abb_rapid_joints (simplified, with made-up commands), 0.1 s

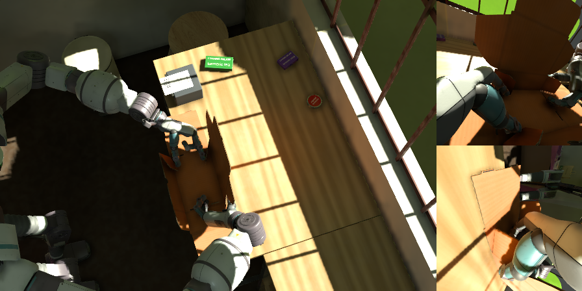R joints 98 40 -94 73 -42 75 -6, 733 -95 806, 20 84 -51, -96 7 -26, 64, tips 21 16 153, 30 100 155, 6 100 154. L joints 51 47 -44 107 59 -33 52, 688 85 799, -3 -76 -65, -100 4 0, 47, tips 22 -12 156, 22 -105 158, 8 -54 88. Torso joints 442. Base. Camera 618 -657 2644, 9 38 -92, 95 -30 -3
T_ROB_R: MoveAbsJ [98.2,39.7,-93.8,73.2,-41.6,75.4,-6.4], v10, fine, tool0;
T_ROB_R: g_MoveTo 64.0;
T_ROB_R: Set_thumb [21.3,15.5,152.9];
T_ROB_R: Set_index [29.8,100.0,154.9];
T_ROB_R: Set_middle [5.8,99.9,154.3];
T_ROB_L: MoveAbsJ [50.9,47.3,-43.9,107.3,58.9,-33.1,52.2], v10, fine, tool0;
T_ROB_L: g_MoveTo 47.4;
T_ROB_L: Set_thumb [22.0,-11.7,156.5];
T_ROB_L: Set_index [22.2,-105.2,158.1];
T_ROB_L: Set_middle [8.4,-53.7,88.1];
Set_torso [441.9];
Set_base [0.0,0.0,0.0];

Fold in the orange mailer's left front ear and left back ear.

T_ROB_R: MoveAbsJ [97.6,39.8,-94.3,73.8,-43.5,73.1,-6.9], v150, fine, tool0;
T_ROB_R: g_MoveTo 65.0;
T_ROB_R: Set_thumb [19.4,20.0,152.9];
T_ROB_R: Set_index [40.9,111.8,155.3];
T_ROB_R: Set_middle [5.8,100.2,154.1];
T_ROB_L: MoveAbsJ [51.3,50.6,-44.0,106.1,65.6,-31.1,47.2], v200, fine, tool0;
T_ROB_L: g_MoveTo 68.2;
T_ROB_L: Set_thumb [21.0,0.3,153.5];
T_ROB_L: Set_index [21.2,-117.2,155.1];
T_ROB_L: Set_middle [8.4,-54.7,93.1];
Set_torso [441.0];
Set_base [-0.1,-0.1,0.0];
